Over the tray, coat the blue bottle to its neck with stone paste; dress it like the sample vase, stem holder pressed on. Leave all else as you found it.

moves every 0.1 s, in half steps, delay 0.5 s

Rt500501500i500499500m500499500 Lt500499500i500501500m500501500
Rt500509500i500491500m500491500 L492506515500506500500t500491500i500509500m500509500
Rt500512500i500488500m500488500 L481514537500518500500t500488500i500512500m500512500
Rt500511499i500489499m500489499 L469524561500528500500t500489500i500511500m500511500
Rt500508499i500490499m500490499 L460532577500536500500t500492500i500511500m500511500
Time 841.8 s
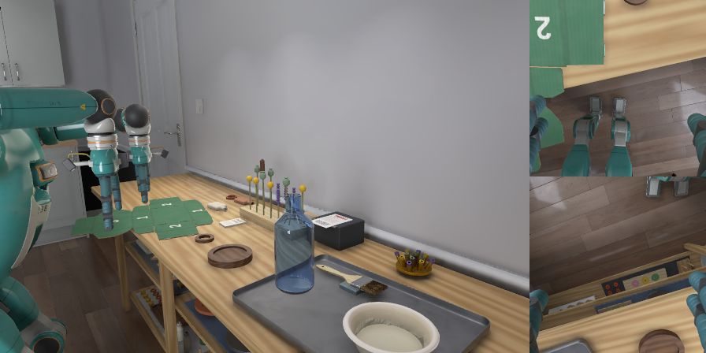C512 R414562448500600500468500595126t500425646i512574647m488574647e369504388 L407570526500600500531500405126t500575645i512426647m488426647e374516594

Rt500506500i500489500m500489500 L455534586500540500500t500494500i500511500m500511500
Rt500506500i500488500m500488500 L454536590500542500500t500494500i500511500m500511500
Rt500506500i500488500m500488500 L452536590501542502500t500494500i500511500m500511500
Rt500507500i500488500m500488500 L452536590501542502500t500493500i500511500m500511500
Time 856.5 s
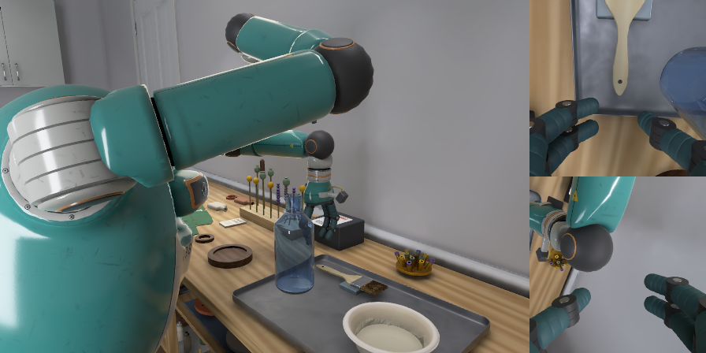C512 R529506466562561549515429569050t500466646i512533647m488533647e525494375 L535589472499600500422500437036t500527646i512475647m488475647e477531522

hold
hold
L505528495497500497500
L510556492495500497500
L510570494495500497500
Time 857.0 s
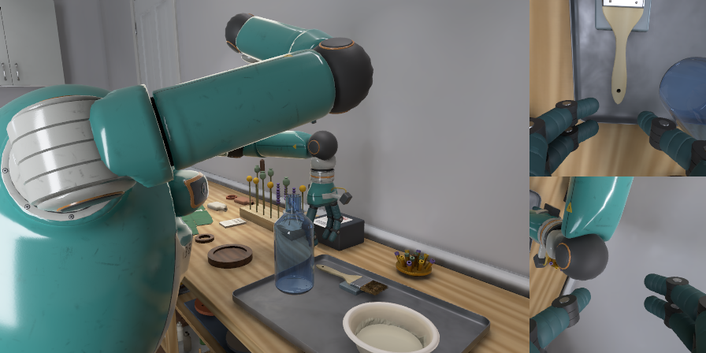C512 R529506466562561549515429569050t500466646i512533647m488533647e525494375 L536589471500600501422500437036t500527646i512475647m488475647e479531520

L509566496497500497500
L505556497
L503544497
L502524500
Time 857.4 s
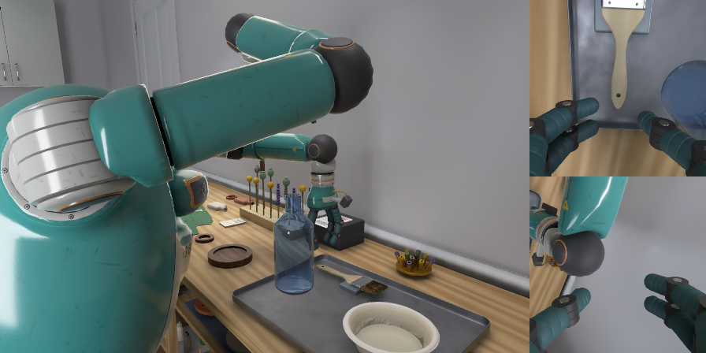C512 R529506466562561549515429569050t500466646i512533647m488533647e525494375 L536593470501600499422500437036t500527646i512475647m488475647e479533520

L500508500
Lm500499500
L500502500498500500500
hold
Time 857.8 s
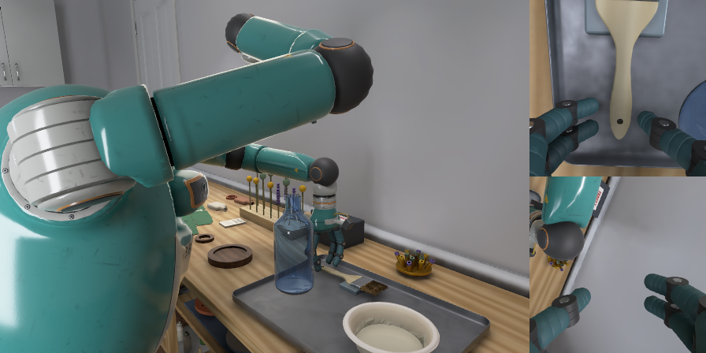C512 R529506466562561549515429569050t500466646i512533647m488533647e525494375 L538606469502600497422500438036t500527646i512475647m488475647e478540518

hold
Lt500495500i500505500m500503501
Lm500504501
Lt500495500i500506500m500504500
Lt500494500i500506500m500506500
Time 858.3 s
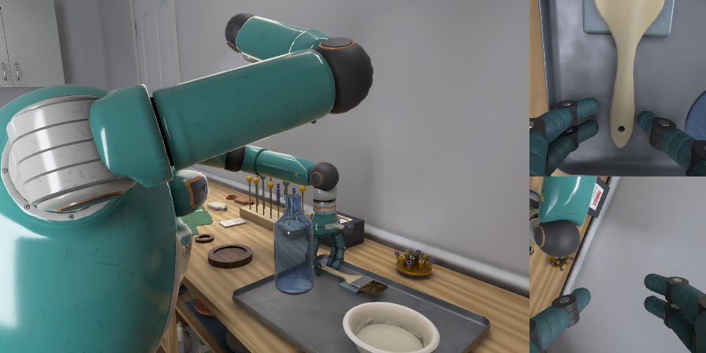C512 R529506466562561549515429569050t500466646i512533647m488533647e525494375 L538608469502600497422500437036t500527646i512475647m488475646e478541518

Lt500495500i500506500
Lt500495500i500506500m500505500
Lt500494500i500506500m500505500
Lt500500499i500501499m500505500
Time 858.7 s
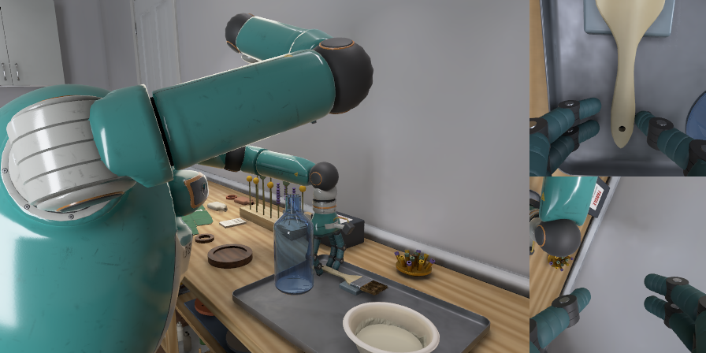C512 R529506466562561549515429569050t500466646i512533647m488533647e525494375 L538608469503600496422500437030t500524646i512478647m488476647e478541518

Lt500498499i500503499m500501500
Lt500493498i500507498m500503499
Lt500487496i500510497m500506498
Lt500485494i500512496m500509497
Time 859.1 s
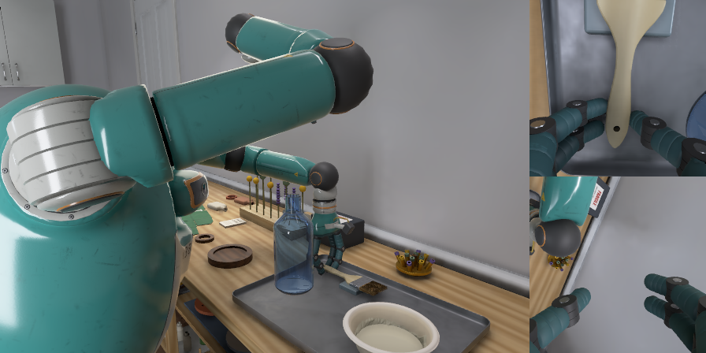C512 R529507466562561549515429569050t500466646i512533647m488533647e525494375 L538608469503600496422500437020t500518646i512483647m488481647e478541518

Li500512495
Li500513495m500510496
hold
Lm500510497
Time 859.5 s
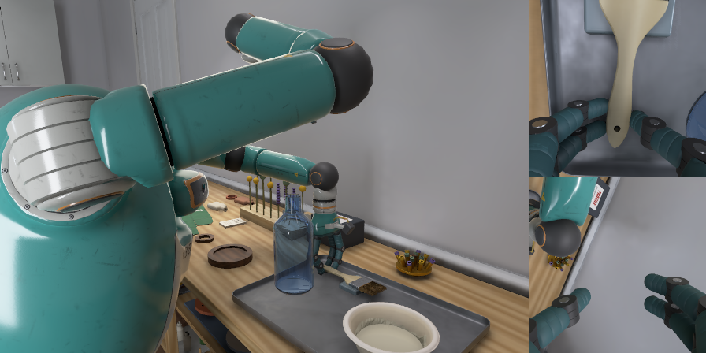C512 R529506466562561549515429569050t500466646i512533647m488533647e525494375 L538608469503600496422500437018t500518646i512484647m488483647e478541518

hold
R498504500 L498496500
R488522497 L500474500
R475542492 L503444503
